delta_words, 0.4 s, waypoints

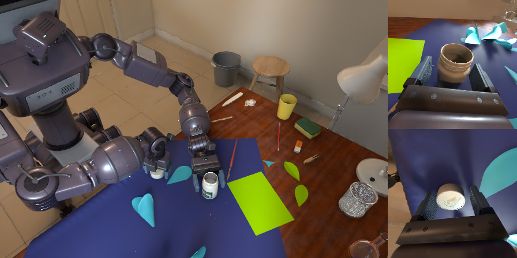R -134 823 585, -1 100 0, 95 1 -30, 70. L 58 790 502, 19 12 -97, -98 1 -19, 80. Camera 841, 0 71 70, 100 0 0

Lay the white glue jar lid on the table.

R up 18 near 1 L left 3 up 10 away 18 tipaway 0
